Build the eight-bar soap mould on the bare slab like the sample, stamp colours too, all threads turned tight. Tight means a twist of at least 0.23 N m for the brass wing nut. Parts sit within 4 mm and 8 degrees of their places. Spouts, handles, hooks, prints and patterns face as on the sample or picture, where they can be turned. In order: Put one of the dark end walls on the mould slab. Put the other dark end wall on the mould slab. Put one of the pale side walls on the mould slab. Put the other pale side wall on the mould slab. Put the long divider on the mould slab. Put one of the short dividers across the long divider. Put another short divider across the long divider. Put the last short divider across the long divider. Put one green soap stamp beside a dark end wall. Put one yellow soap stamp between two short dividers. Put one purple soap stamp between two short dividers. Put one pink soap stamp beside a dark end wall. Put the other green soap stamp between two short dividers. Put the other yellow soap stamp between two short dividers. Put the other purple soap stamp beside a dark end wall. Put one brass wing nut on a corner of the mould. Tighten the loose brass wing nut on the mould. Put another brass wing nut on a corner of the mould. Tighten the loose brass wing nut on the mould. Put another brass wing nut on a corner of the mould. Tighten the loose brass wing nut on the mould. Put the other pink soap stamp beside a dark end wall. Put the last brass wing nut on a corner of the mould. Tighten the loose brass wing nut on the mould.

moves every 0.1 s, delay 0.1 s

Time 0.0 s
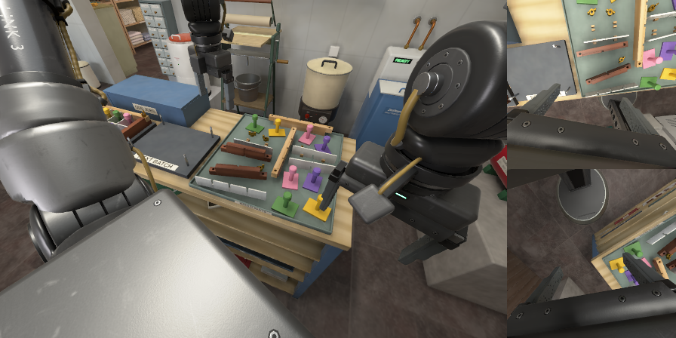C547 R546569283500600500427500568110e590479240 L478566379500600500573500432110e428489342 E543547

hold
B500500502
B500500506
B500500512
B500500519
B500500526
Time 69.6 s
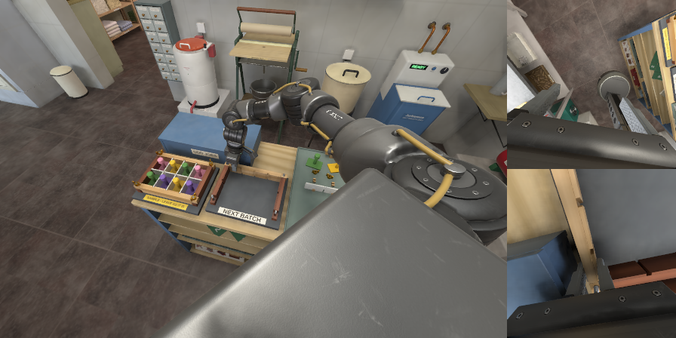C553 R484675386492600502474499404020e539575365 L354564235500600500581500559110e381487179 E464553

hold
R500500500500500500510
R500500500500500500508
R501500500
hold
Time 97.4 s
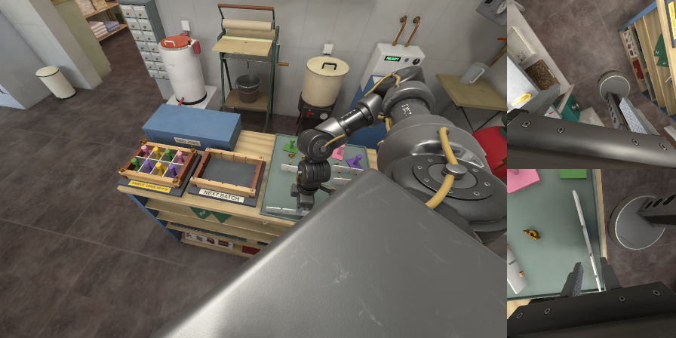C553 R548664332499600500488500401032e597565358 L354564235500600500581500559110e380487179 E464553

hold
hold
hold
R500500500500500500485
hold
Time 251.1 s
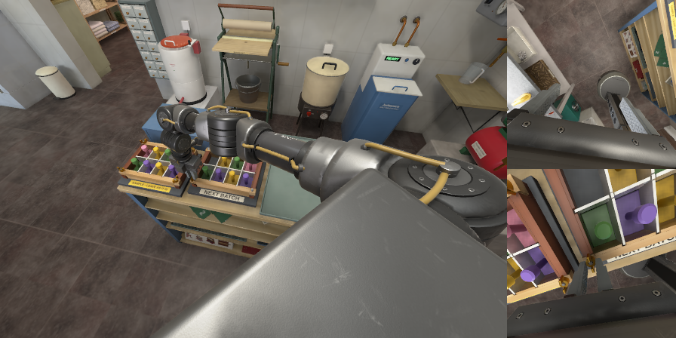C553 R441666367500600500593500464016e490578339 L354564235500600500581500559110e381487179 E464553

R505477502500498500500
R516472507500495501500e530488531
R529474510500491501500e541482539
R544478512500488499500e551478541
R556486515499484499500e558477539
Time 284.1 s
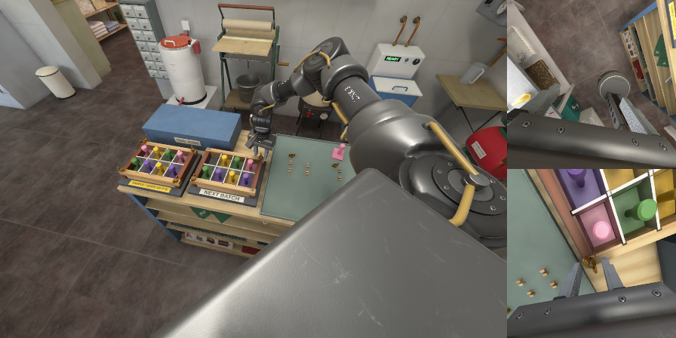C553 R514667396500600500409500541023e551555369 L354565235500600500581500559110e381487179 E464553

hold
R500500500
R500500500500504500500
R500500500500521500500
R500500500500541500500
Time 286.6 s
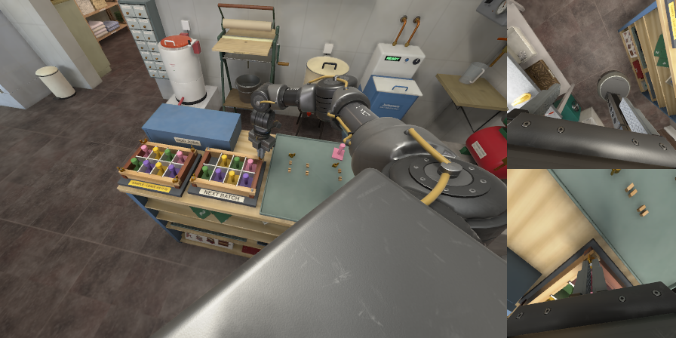C553 R514666396500600500576500435005e560573366 L354564235500600500581500559110e381487179 E464553

hold
R500500499500502500511
hold
hold
hold
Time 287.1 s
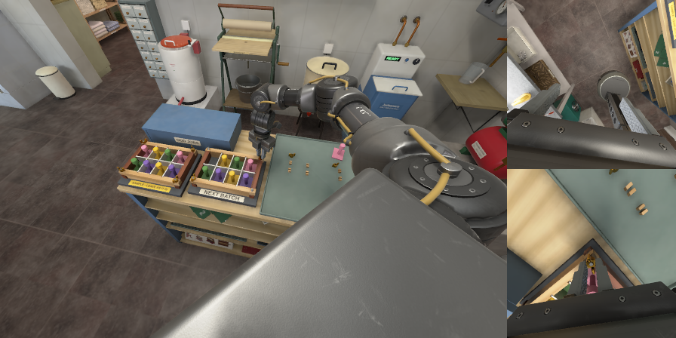C553 R514666396500600500575500434016e561573366 L354564235500600500581500559110e381487179 E464553

hold
hold
R501488500500501500500
R505475500
R520466501500504501500e526473503
R537467500500507500500e537468501
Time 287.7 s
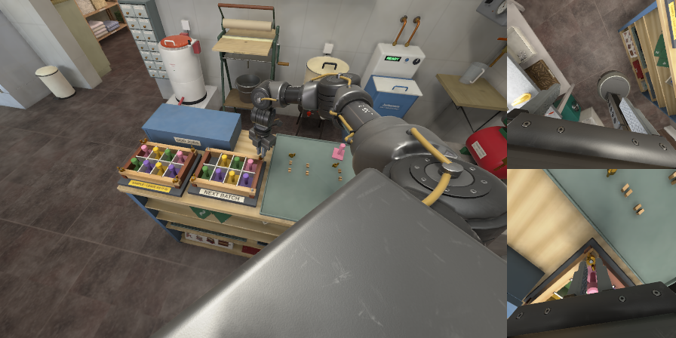C553 R515662396500600500574500433016e563571367 L354564235500600500581500559110e381487179 E464553

R551477499500509500500e545472497
R557488499499510500500
R560497500499510500500
R561500500499511500500
R561501500500511500500
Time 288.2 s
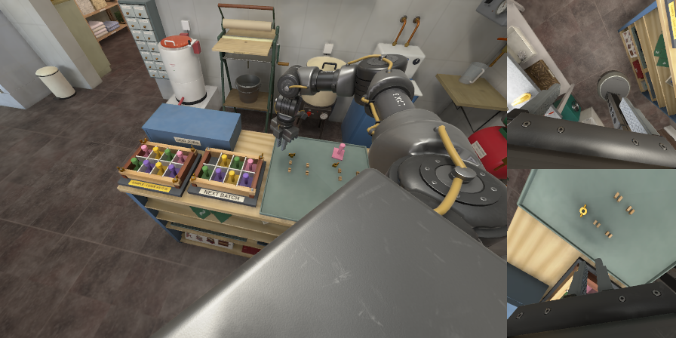C553 R541652396500600500562500421016e589560362 L354564235500600500581500559110e381487179 E464553

R559500500500511500500
R559499499500510500500
R561499499500510499500
R560500500500510499500
R560501500500511500500
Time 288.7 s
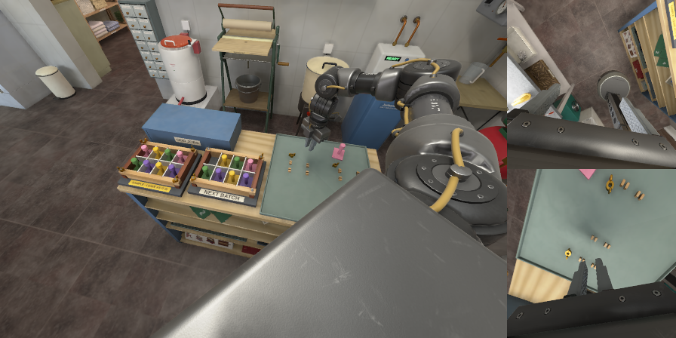C553 R572652396500600500546500411016e608558352 L354564236500600500581500559110e381487179 E464553

R560502500500511500500
R558505499500511500500
R552515500500509500500
R545525500500508499500
R528528500500505499500
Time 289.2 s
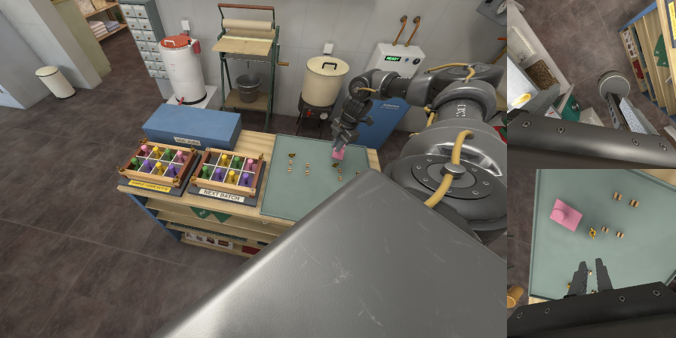C553 R600656395499600500530500405016e617558345 L354564236500600500581500559110e381487179 E464553

R511523500
R502514500
hold
hold
hold
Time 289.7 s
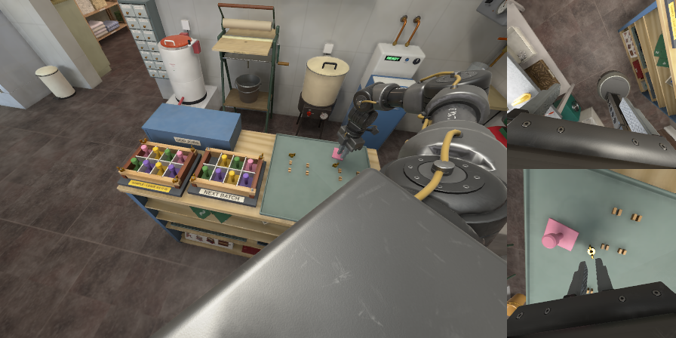C553 R605664395500600499527499404016e616560345 L354564235500600500581500559110e381487179 E464553

hold
R500508501500502500500
R500517501500503500500
R499526500
R499528500
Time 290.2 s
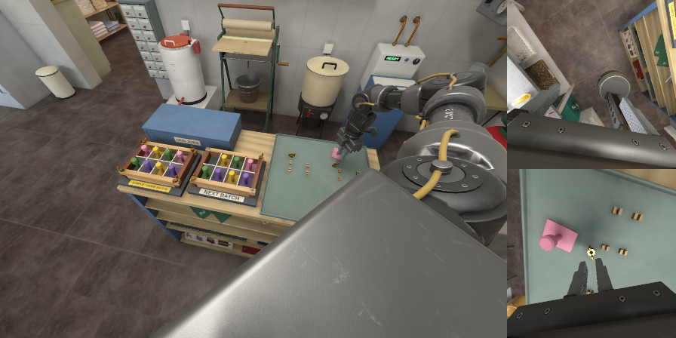C553 R605667395500600500525500403016e615562347 L354564235500600500581500559110e381487179 E464553

R500525500
R501520500
R501515499
R500512499
R500507500
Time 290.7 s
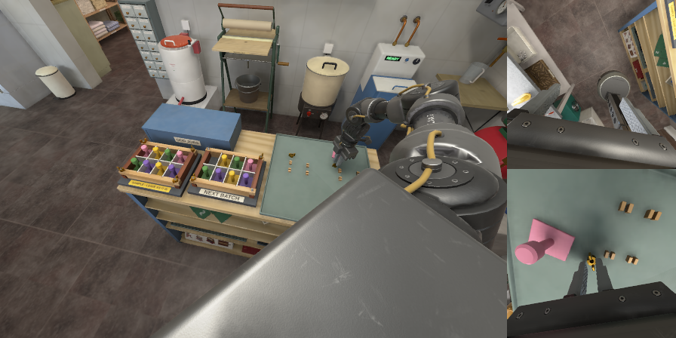C553 R605679395500600499524499403016e610569349 L354564235500600500581500559110e381487179 E464553

hold
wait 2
R500500499500500500484
hold
hold
R500499500
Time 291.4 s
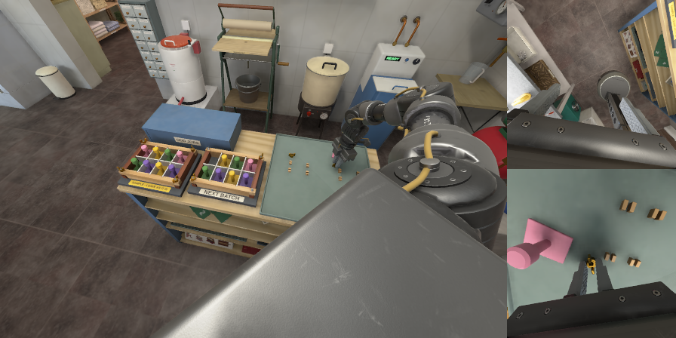C553 R605681395500600500524500403015e610570349 L354564235500600500581500559110e381487179 E464553

hold
hold
R500493500
R500482500
R497466499501497500500
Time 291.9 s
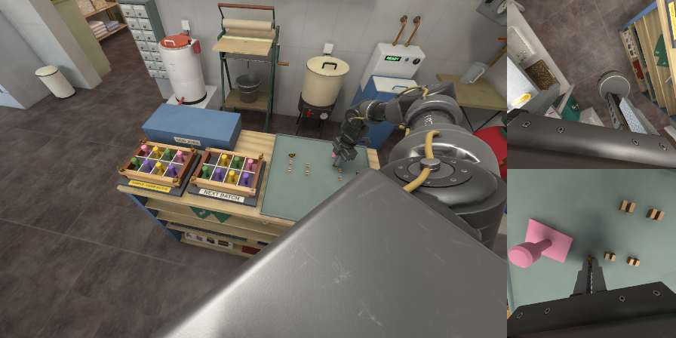C553 R605679395500600500524500403004e610569349 L354564235500600500581500559110e381487179 E464553

R493451497500492500500
R484452493500482501500
R473468488499470500500
R465486485499461500500e501491500
R462496484499458500500
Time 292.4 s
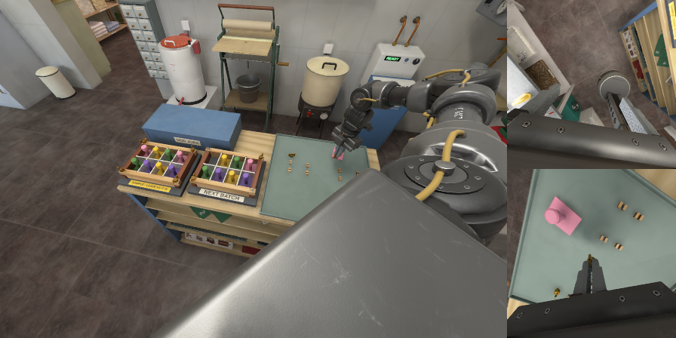C553 R595660391500600500559500419004e617558345 L354564236500600500581500559110e381487179 E464553

R462500484500458501500
R462501484500458500500
R463500484500458500500
R463499484500458500500
R463499484500458501500
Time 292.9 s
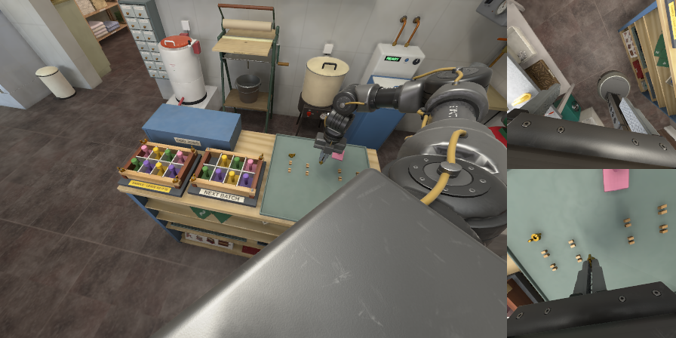C553 R577661383500600500598500480004e614559348 L354565235500600500581500559110e381487179 E464553

R462500484499458501500e486500511
R463501484499458500500
R462500484500458500500
R463500484500459500500
R463499484500458500500
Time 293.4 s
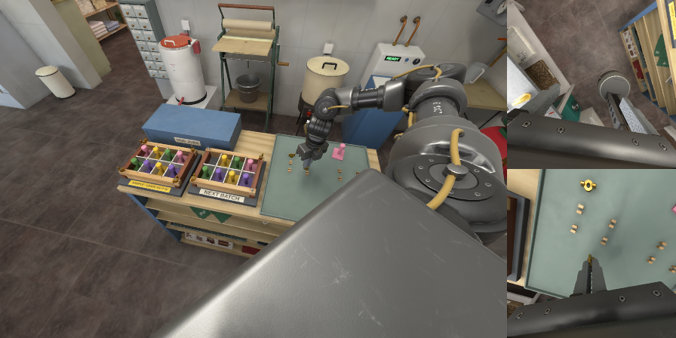C553 R560660376500600500589500545004e608560352 L354564235500600500581500559110e381487179 E464553

R463499484500458500500
R463500484500458501500
R463500484500458501500e471502514
R463500484500458500500
R463499484500459500500
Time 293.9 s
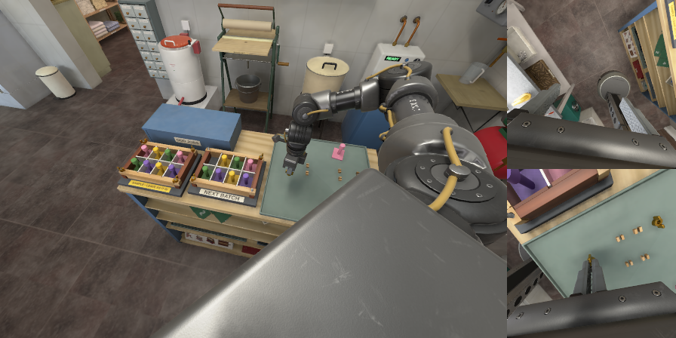C553 R541660368499600500536500593004e595562359 L354564235500600500581500559110e381487179 E464553

R463500483500458500500
R463500484500458500500
R463500484500458500500
R463500484500458500500e460499510
R463500483500458500500e459500508
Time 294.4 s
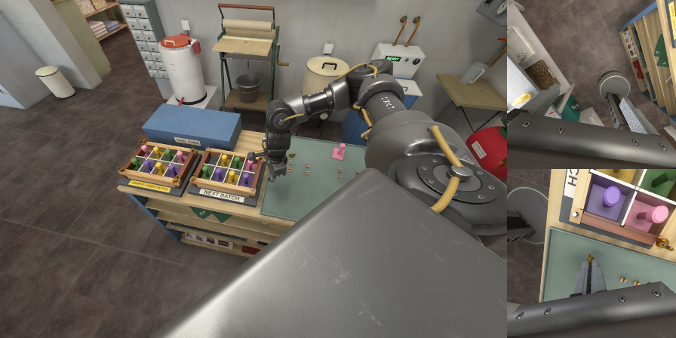C553 R522660360500600500464500593004e578564365 L354564235500600500581500559110e381487179 E464553

R464499484500459500500e460500506
R465499485500461500500
R471500488500467500500
R480500491500477500500
R490500495499488500500
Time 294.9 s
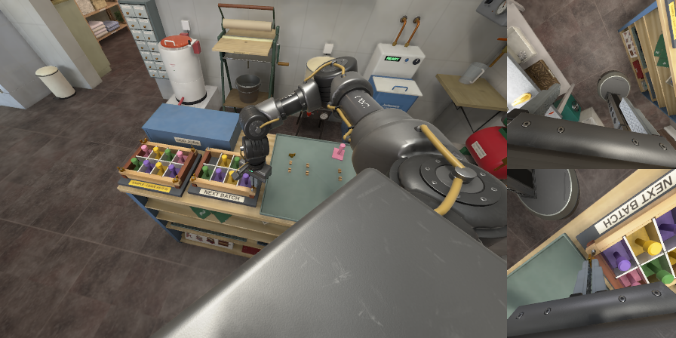C553 R505660353500600500413500550004e557564368 L354564236500600500581500559110e381487179 E464553

R496500498
R500500500500499501500
hold
hold
R500501500
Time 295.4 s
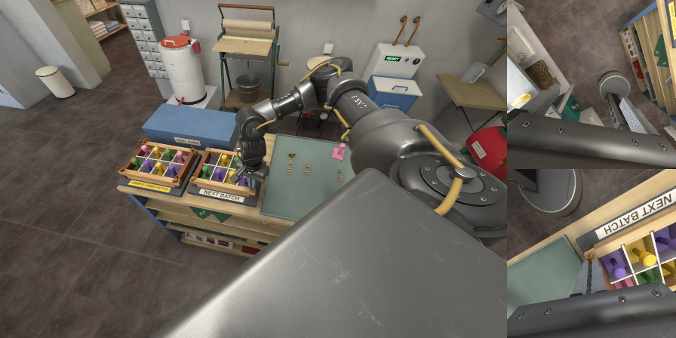C553 R504660352499600500411500546004e556564368 L354564235500600500581500559110e381487179 E464553

R500503500
R500505500
R500507500
R500508500
R501508500501500499500
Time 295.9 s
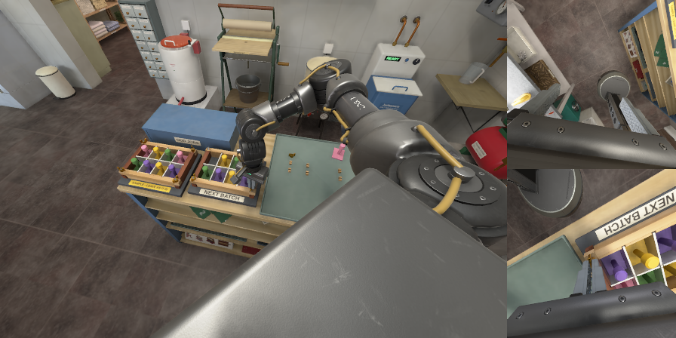C553 R504663352500600500411500546004e555566368 L354564235500600500581500559110e381487179 E464553

R500507500
R500506500
R500504500
hold
hold
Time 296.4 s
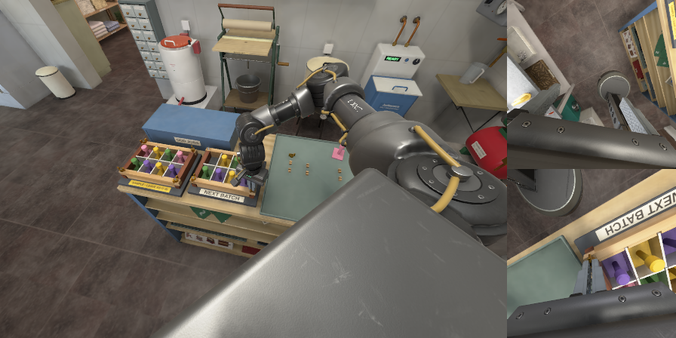C553 R504665352500600500411500546004e554567368 L354564236500600500581500559110e381487179 E464553

hold
R500501500500523501500
R500501500500546501500
R500501500500558501500
R500501500500560501500e504505499
R500501499500560501500
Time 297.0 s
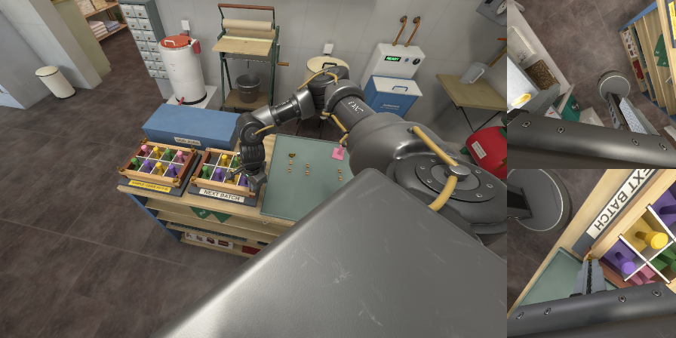C553 R504665352500600501452500588004e556570367 L354564235500600500581500559110e381487179 E464553

R500501499500560501500
R500501499500560501500
R500501499500561501500
R500501499500560501500e502501500
R500501499500560501500e501496501
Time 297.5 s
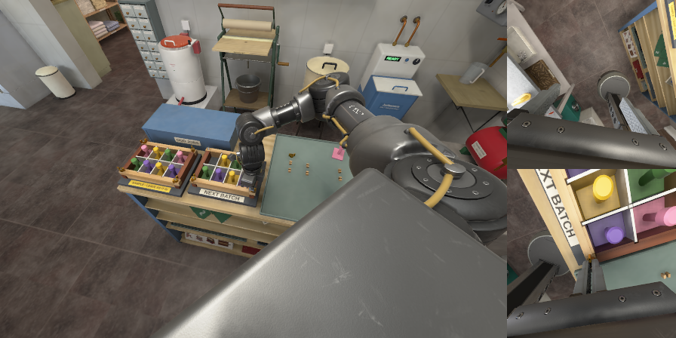C553 R504665352501600500552499586004e557572367 L354564235500600500581500559110e381487179 E464553

R500501499500559501500
R500501499500560501500
R500501499500560501500e501500500
R500501499501560501500e497496501
R500501499500560500500
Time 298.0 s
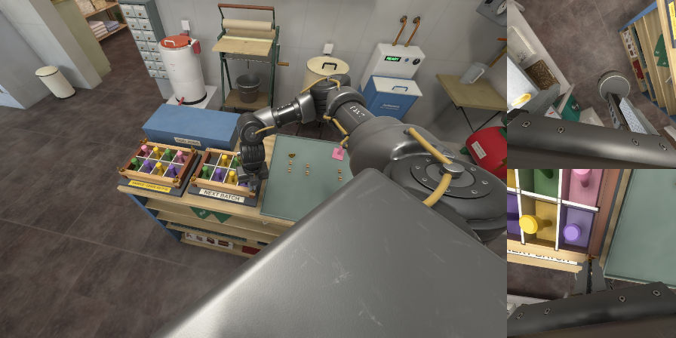C553 R504666352500600500600500500004e557572367 L354565235500600500581500559110e381487179 E464553

R500501499500559500500
R500501499500560500500e500500500
R500501499500560501500e498496501
R500501499500560500500
R500501499500559500500
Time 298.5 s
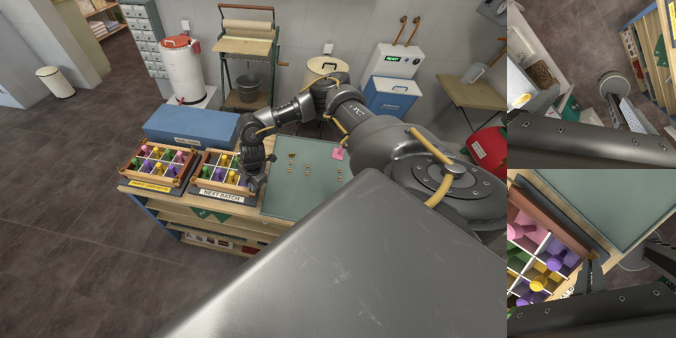C553 R504665352500600501551501414004e557572367 L354564236500600500581500559110e381487179 E464553

R500501499500560501500e501500500
R500501499500559501500e499496501
R500501499500559501500
R500500500500559501500
R500500500500559501500e504507498
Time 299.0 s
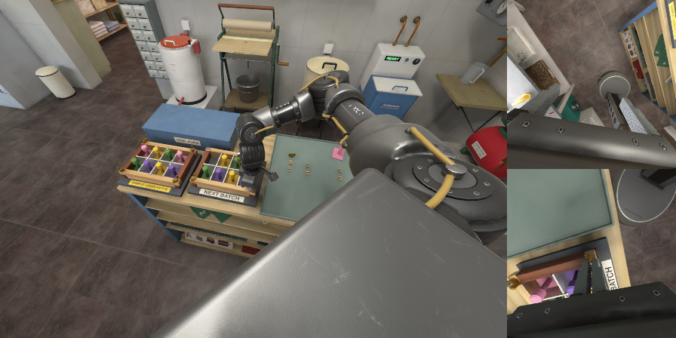C553 R504665352501600501461501408004e556572367 L354564236500600500581500559110e381487179 E464553

R500500500500556501500
R500500500500537501500
hold
hold
hold
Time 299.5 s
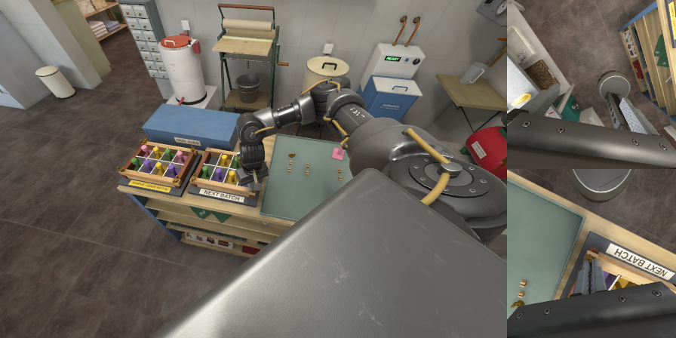C553 R504666352500600500409500458004e558574366 L354565235500600500581500559110e381487179 E464553

R500500500500500500533
hold
hold
hold
hold
hold
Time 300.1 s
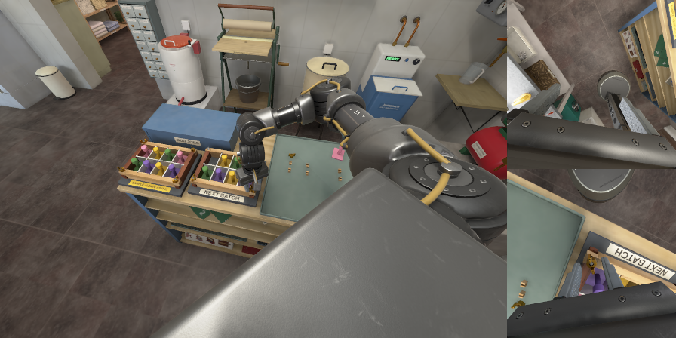C553 R504666352500600500409500458037e558574366 L354565235500600500581500559110e381487179 E464553

R500500500500487500500
R500500500500465500500e498494502
R500500500500448500500
R500500500500442500500
R500500499500441500500
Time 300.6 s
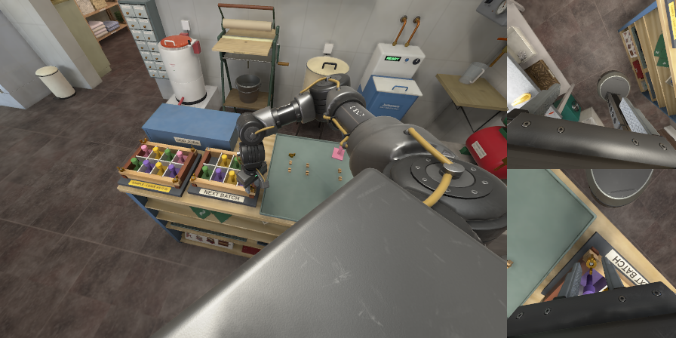C553 R504665352500600500441500419037e557572367 L354564235500600500581500559110e381487179 E464553

R500500499500440500500e497491502
R500500500500440500500
R500499500500440500500
R500500500501440500500
R500500500501440500500e496491502
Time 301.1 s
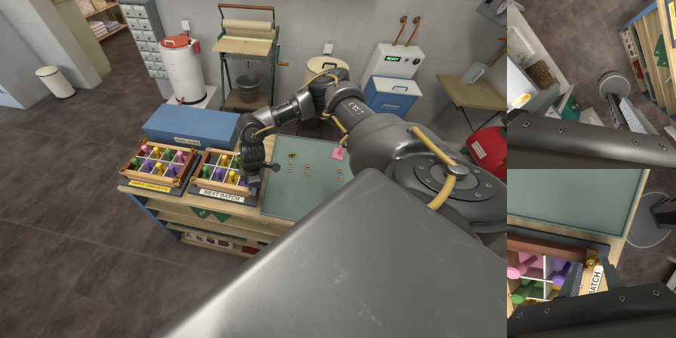C553 R504666352500600500530500405037e556570367 L354564235500600500581500559110e381487179 E464553

R500500500500440500500
R501499500500440499500
R500500500500440499500
R500500500500440500500
R500500500500440500500e495492501
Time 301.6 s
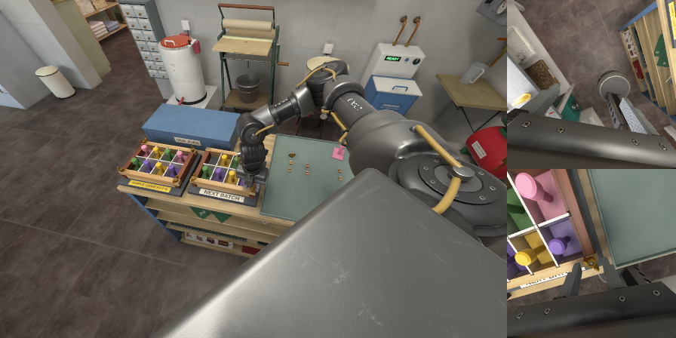C553 R504666352500600500598500479037e554566368 L354564235500600500581500559110e381487179 E464553

R500499500500439500500
R500500500500440500500
R500500500500441500500
R500500500500441500500e495491501
R500500500500441500500
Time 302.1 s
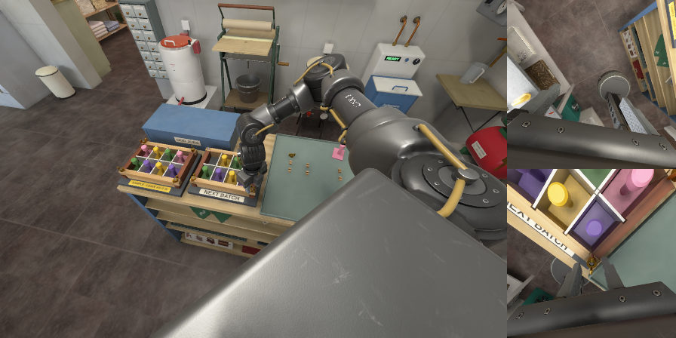C553 R504666352500600500567500574037e552563369 L354564236500600500581500559110e381487179 E464553

R500499500500440500500
R501500499500440500500
R500499500500439500500
R501500500500440500500e498497500
R500500500500440500500
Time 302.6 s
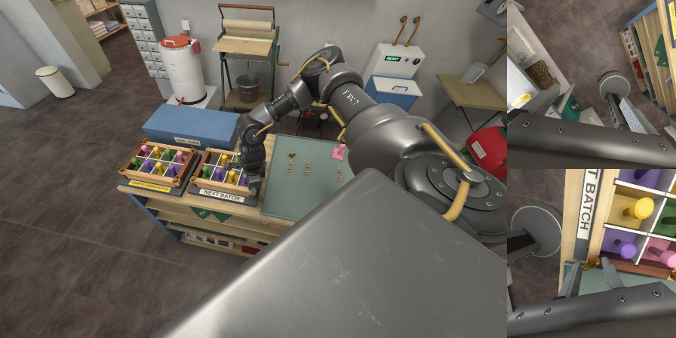C553 R504666352500600500470500595037e550559369 L354564236500600500581500559110e381487179 E464553

R500500500501440500500
R500500500501440500500
R500500500500440499500
R500500500500452499500
R500500500500474500500
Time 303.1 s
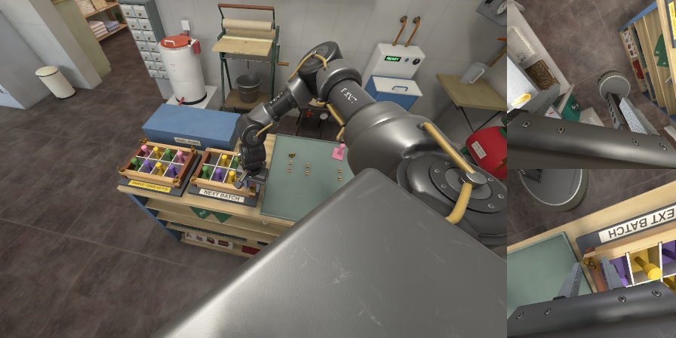C553 R504666352500600500403500523037e547557369 L354565235500600500581500559110e381487179 E464553

hold
hold
hold
R500499500500500500463
hold
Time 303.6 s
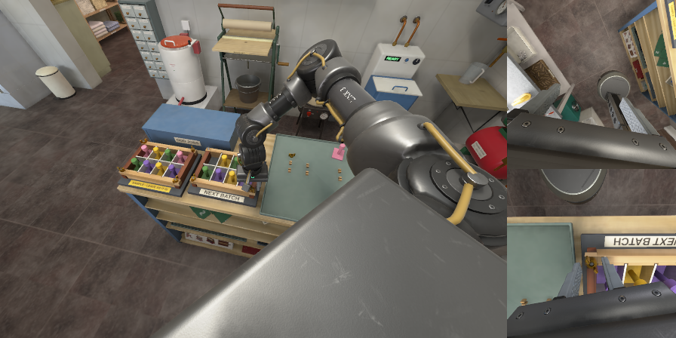C553 R504666352500600500400500500037e547556369 L354564235500600500581500559110e381487179 E464553

hold
R500500500
hold
hold
R500500500500504500500
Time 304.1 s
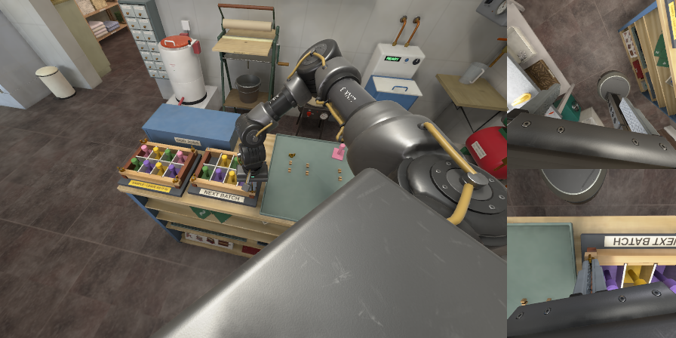C553 R504666352500600500400500500004e547556369 L354565235500600500581500559110e381487179 E464553

R500500500500523500500
R500500500500544500500
R500500500500556500500
R500500500500560501500e507507500
R500500500500559501500
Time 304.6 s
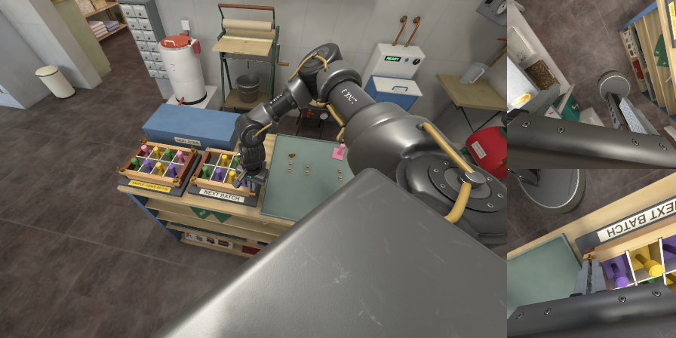C553 R504666352500600500413500549004e549558369 L354565235500600500581500559110e381487179 E464553

R500500500500559501500
R500500500500559501500
R501500499500559501500e505507499
R501500499500559501500
R501500499500560501500
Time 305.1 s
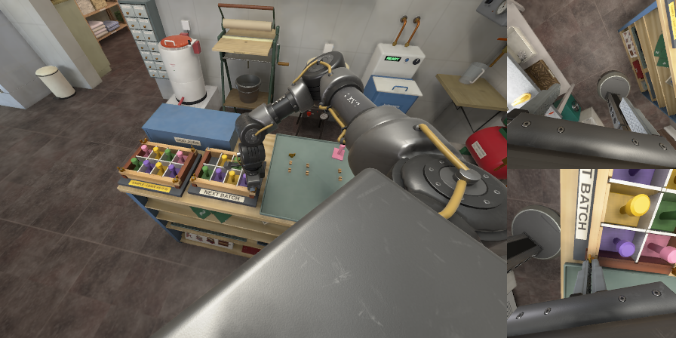C553 R504666352500600500496500600004e551562369 L354564235500600500581500559110e381487179 E464553

R501500499500559501500
R500500499500559501500e504507499
R500500499500559501500
R500500499500559501500
R500500499500559501500
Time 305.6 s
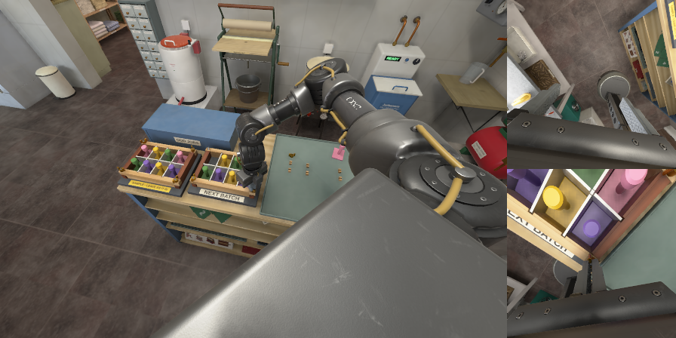C553 R504666352500600500589500545004e554566368 L354564235500600500581500559110e381487179 E464553

R500500499500560501500e504505499
R500500499500560500500
R500500498500559500500
R500500499500560500500
R500500499500560500500
